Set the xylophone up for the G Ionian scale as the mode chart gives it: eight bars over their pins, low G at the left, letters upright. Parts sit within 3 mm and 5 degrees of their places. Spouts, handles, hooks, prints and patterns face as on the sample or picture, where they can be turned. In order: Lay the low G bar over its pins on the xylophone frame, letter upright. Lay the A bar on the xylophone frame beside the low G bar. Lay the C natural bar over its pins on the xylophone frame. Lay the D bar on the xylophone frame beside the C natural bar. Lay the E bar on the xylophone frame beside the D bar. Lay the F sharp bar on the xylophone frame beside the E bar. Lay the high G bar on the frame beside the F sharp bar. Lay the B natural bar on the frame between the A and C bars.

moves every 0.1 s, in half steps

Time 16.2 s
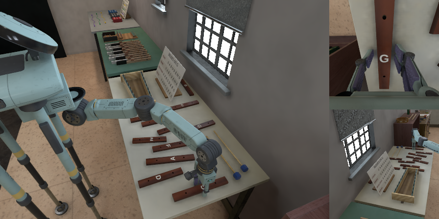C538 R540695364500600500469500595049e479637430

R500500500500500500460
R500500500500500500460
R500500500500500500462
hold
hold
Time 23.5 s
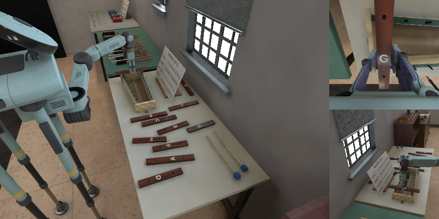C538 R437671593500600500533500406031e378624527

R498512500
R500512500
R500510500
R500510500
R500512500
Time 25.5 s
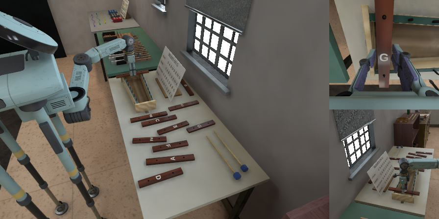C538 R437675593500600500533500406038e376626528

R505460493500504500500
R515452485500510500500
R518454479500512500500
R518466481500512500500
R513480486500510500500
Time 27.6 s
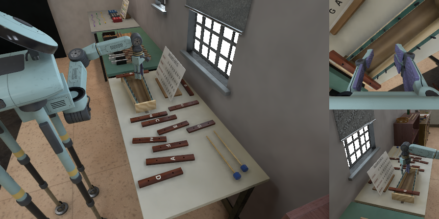C538 R458661553500600501460501409050e374616524

R530500420498540500500
R529500422498540500500
R530500420498540500500
R532500421498540500500
R529500422500540500500
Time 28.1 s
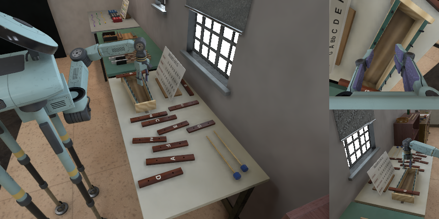C538 R466661534500600500432500427050e378616524

R530500420500540500500
R530500420498540500500
R527500422498540500500
R528500420498540500500
R528500420500540500500
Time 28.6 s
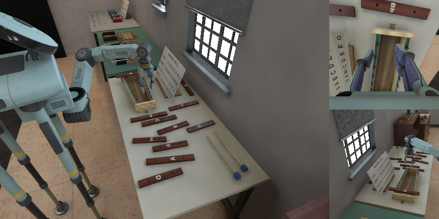C538 R474661511500600500409500460050e386617525

R528500420500540500500
R528500420500540500500
R525500421498538500500
R526500419498540500500
R526500419500540500500
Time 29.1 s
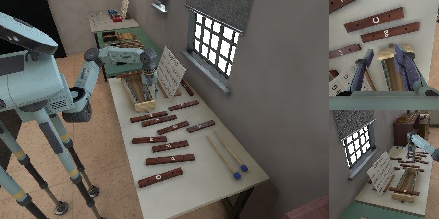C538 R481661490500600500400500495050e399617525

R526500419500540500500
R525500421498540500500
R526500419498540500500e564496484
R526500419500540500500e565492480
R526500419500540500500
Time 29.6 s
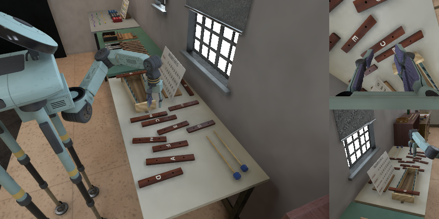C538 R487661471500600500404500528050e416616521

R525500421498538500500
R525500421498538500500
R526500417500540500500
R526500419500540500500
R525500421498540500500
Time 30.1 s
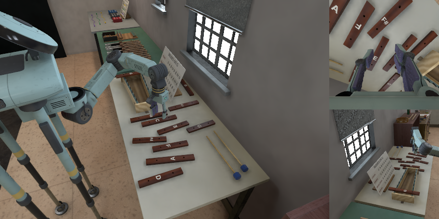C538 R494661447500600501423499564050e435616513

R524500419498540500500
R523500421500538498500
R524500419500540498500
R525506421500540500500
R523520423498538500500
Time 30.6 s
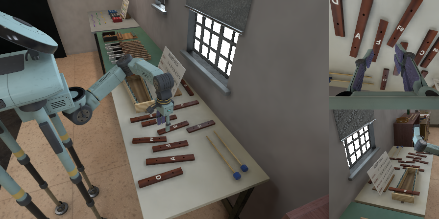C538 R501662426500600501451499587050e452617499

R522544429498534500500
R521570433498534500500
R518588438500530498500
R517594442500528498500
R514582448498526500500
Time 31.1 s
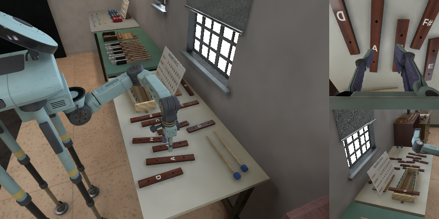C538 R506680408500600501479499598050e465627488

R512562461498520500500
R506536479498510498500
R502516492
R500504498500502500500
hold
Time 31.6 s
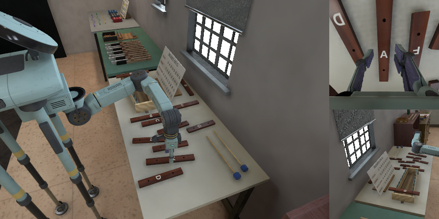C538 R507689403500600500489500599050e468632484

R500498500500500500500
hold
R500500502
R500506500
R500512500
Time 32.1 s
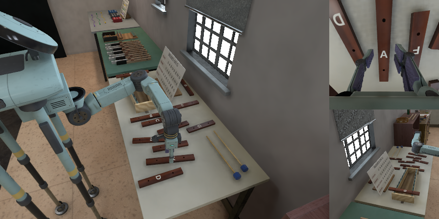C538 R507689403500600500489500599050e468632484

R500520500
R500526500500498500500
R500524500
R500516500
hold
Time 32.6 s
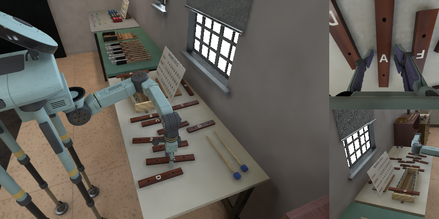C538 R507695403500600500488500599050e469634484

R500502500
hold
hold
R500500500500500500460
R500500500500500500460
R500500500500500500460
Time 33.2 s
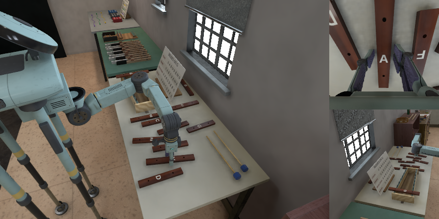C538 R507695403500600500488500599046e469634484

R500500500500500500460
R500500500500500500462
hold
hold
hold
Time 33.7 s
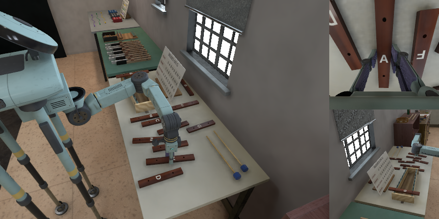C538 R507695403500600500488500599031e469634484

hold
hold
R500496500
R500492500
R499480506500498500500
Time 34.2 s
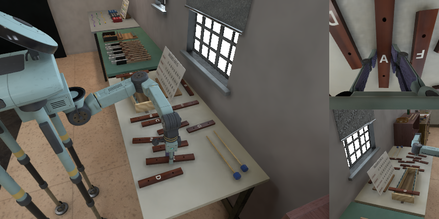C538 R507694403500600500488500599031e468634484

R495464515500492500500
R492458521500490500500
R492464521500490500500
R495476513500492500500
R498488508
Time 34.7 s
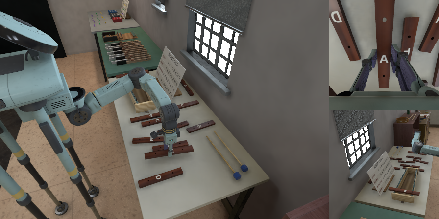C538 R506685407500600500480500598031e465630488

hold
hold
hold
hold
R494494511500492500500
R489488526500484500500
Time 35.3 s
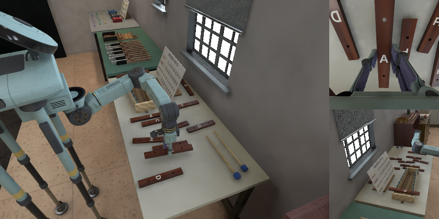C538 R505685409500600500476500597031e465629488

R482482550500474500500
R477480565500466500500
R474480572500462500500
R472480572500460502500
R471480576502460502500
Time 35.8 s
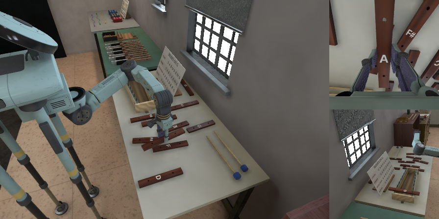C538 R500680424501600500450501587031e453625502

R471480576502460502500
R474482572500460500500
R473480574500460500500e430480544
R471480574500460500500
R472482572502460502500
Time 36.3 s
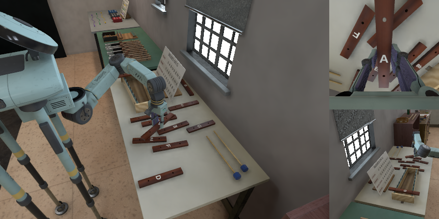C538 R491674446501600500420501560031e435621514

R473482574500460502500
R473480576500460502500
R471480576500460500500
R471480574502460500500
R471484574502460500500
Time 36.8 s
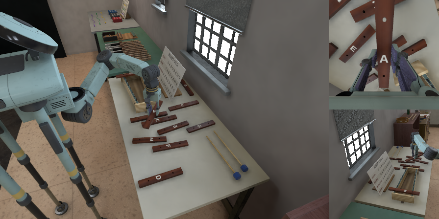C538 R484669465500600500404500526031e416619522

R473488574502462500500
R473494574500462500500
R473498574500460502500
R474500572500460502500
R471500574502460500500
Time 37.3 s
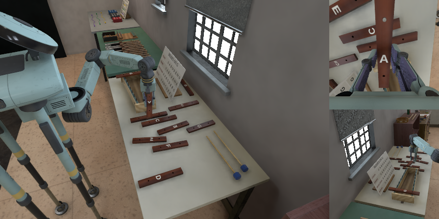C538 R477668485500600499400500490031e399618526

R471500574502460500500
R471500574500460500500
R473500574500460500500
R474498572502462500500
R474498572502462500500e455488491
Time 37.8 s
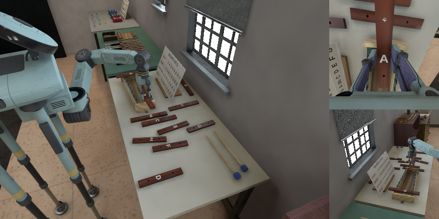C538 R470668505500600500411500455031e384619526

R471500574500460500500
R471500574500460500500
R473500574500460500500
R471500574502460500500
R471500574502460500500
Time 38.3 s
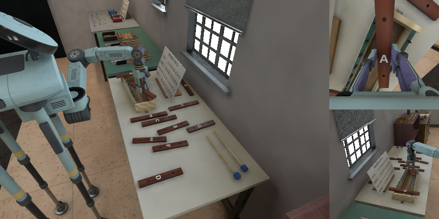C538 R463669522500600500430500429031e373618524

R473498576502460500500
R473498576500460500500
R472500572500460500500
R472500572500460500500
R474500572502460500500
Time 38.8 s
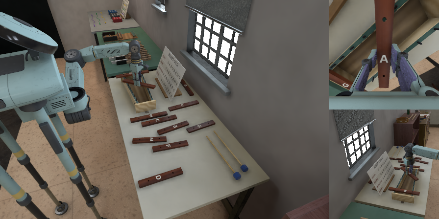C538 R456669542500600499461499408031e368618523

R473498574502460500500
R471498574502460500500
R472500572500460500500
R474500572502462500500
R474500572502462500500
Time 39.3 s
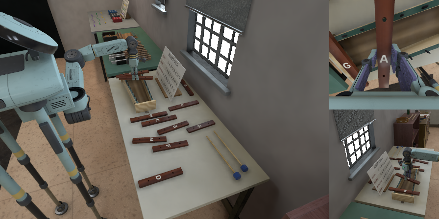C538 R448668564500600500501500400031e368618523

R471498574502460500500
R474500570500462500500
R475504564500466500500
R479506555502470500500
R488508532502482500500
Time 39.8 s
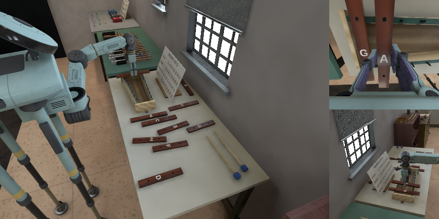C538 R442669581500600500532500405031e372619524

R495508515502492500500
R499508504
hold
R500500500
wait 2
R500502498
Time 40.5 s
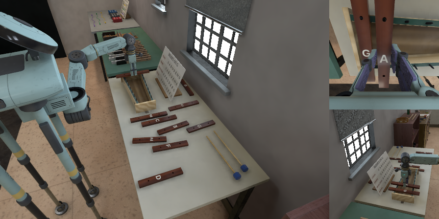C538 R441670582500600500533500406031e372620525

R502506498500498500500
R502510500
R500512500
R500512500
R500510500
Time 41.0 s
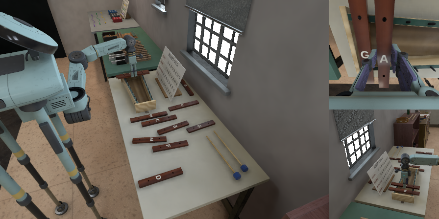C538 R441673582500600500534500406031e372621525

R500510500
R500510500
R500512500
R500512500
R500512500
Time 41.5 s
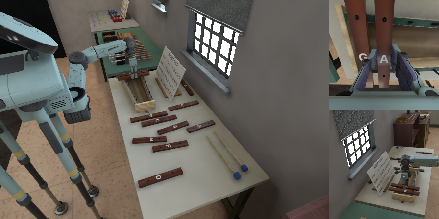C538 R442676582500600500534500406031e371622525

R500508500
R500504500
hold
hold
R500500500500500500510
R500500500500500500507
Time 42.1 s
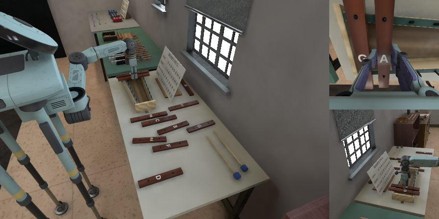C538 R442677582500600500534500406031e371623525

hold
hold
hold
R500496500
R500490500
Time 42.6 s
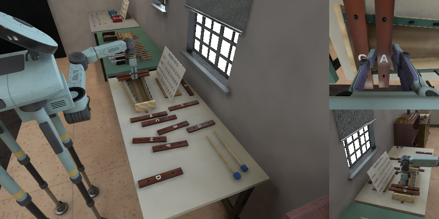C538 R442677582500600500534500406038e371623525

R500480498
R504474491
R510470478
R521472457
R531478433
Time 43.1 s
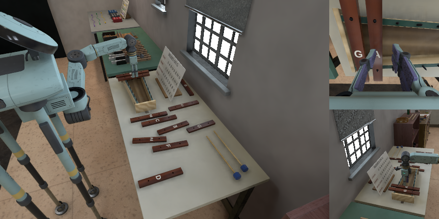C538 R444671577500600500534500406038e371619524

R541486414
R547494405
R550500398e502506502
R551500396e507510505
R549500395498502500500
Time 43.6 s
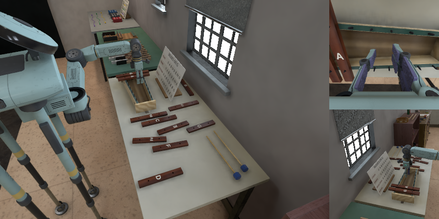C538 R457669549500600501534501406038e370617523

R551500394e524496505
R551500396e532516514
R551500396e538514514
R551500394
R551500394
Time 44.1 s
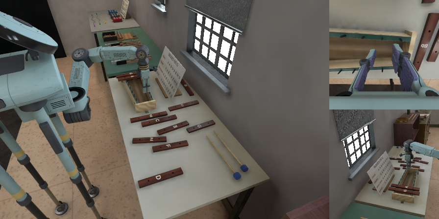C538 R470669521500600501533501406038e379617525

R551500396e562508508
R551502394e569518511
R548510401e569508503
R547520405
R545536407
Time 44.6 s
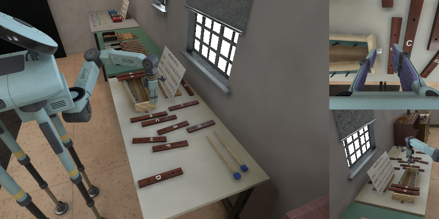C538 R483672494500600501533501406038e397617525

R541552416
R537562426
R531566433
R524554448
R517536467
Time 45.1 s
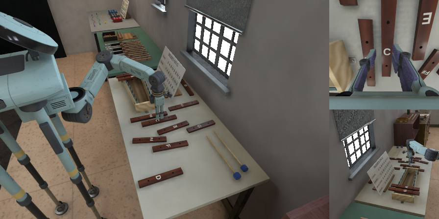C538 R491687476500600500533501406038e414620523

R510520482
R503510493
hold
R500500502
hold
R500500500500502500508
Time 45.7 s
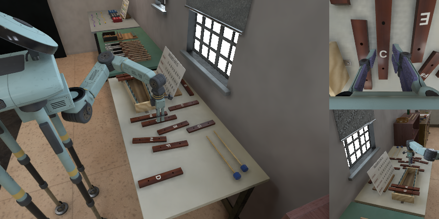C538 R492689475500600500533500406038e416621523

hold
R500500500500500500500
hold
hold
R500506500
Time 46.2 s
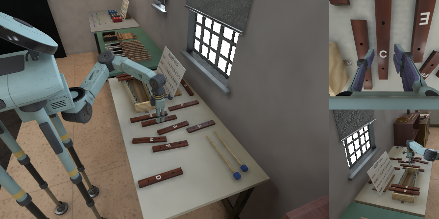C538 R492689475500600500533500405046e416622523

R502514500
R502524500
R500526500
R500522500
R500514500
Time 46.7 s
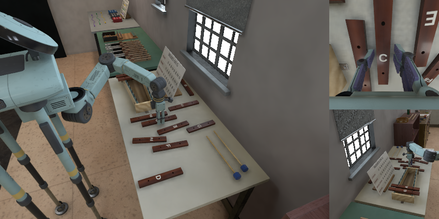C538 R492694475500600500533500405046e417624524

R500506500500502500500
hold
hold
R500498500500500500460
R500498500500500500460
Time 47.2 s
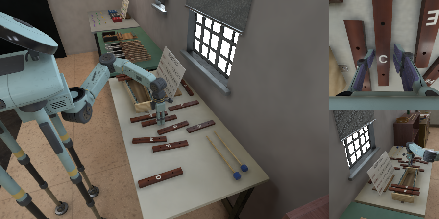C538 R492695475500600500532500405044e417624524

R500500500500500500460
R500500500500500500460
hold
hold
hold
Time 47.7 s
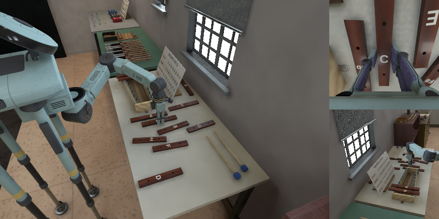C538 R492695475500600500532500405031e417624524

hold
hold
hold
hold
R500496502
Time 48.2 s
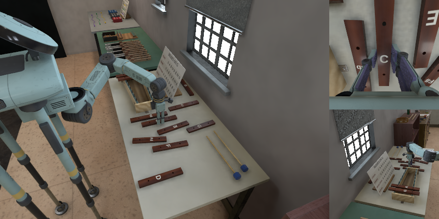C538 R492695475500600500532500405031e417624524

R497486504
R493470513
R487452524
R481436537
R474424552
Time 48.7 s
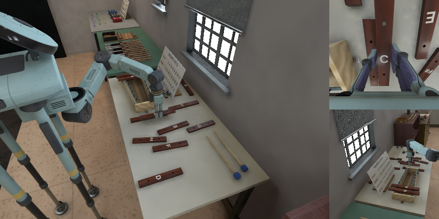C538 R489683481500600500532500405031e411620524

R467420565500498500500
R463428574
R460448580e438496506
R456466589e435508508
R448482598
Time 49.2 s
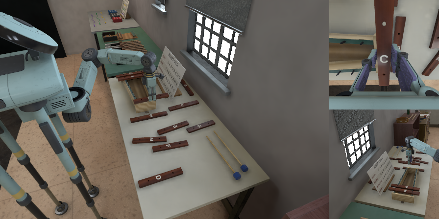C538 R480669500501600500532499405031e393617526

R448492602
R448498602
R448500602
R447502604
R448502602
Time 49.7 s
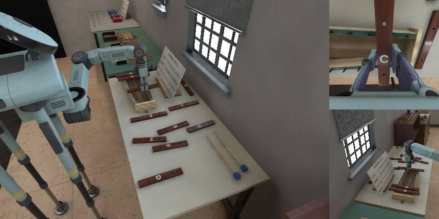C538 R464668530500600499532499405031e376622526

R448500602
R450500600502498500500
R451502594
R458504581
R470508561
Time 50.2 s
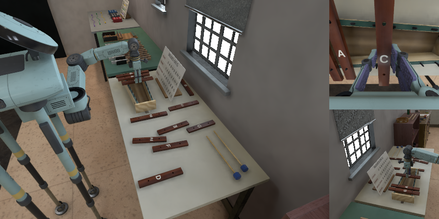C538 R452669554500600499533499406031e368626526

R480510541
R490508522
R497504507
hold
hold
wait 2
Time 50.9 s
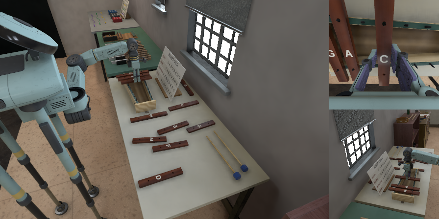C538 R450670558500600500533500406031e367627526

hold
R500500498
hold
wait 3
R500506500
R500510500
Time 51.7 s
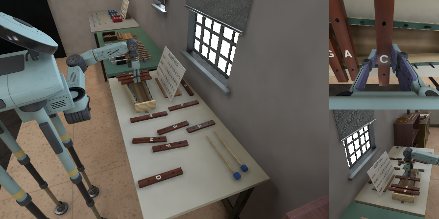C538 R450671558500600500533500406031e367627526

R500512500
R500510500
R500510500
R500512500
R500512500
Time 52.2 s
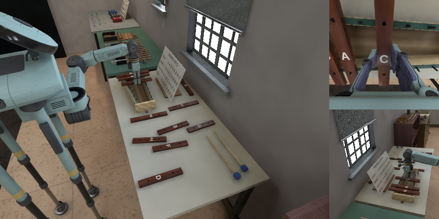C538 R450674558500600500533500406031e367628526

R500512500
R500510500
R500510498
R500512498
R500510500
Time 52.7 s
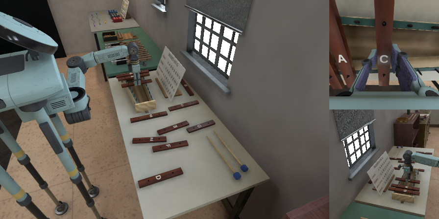C538 R450677558500600500533500406031e366630526

hold
hold
R500502500500500500519
hold
hold
hold
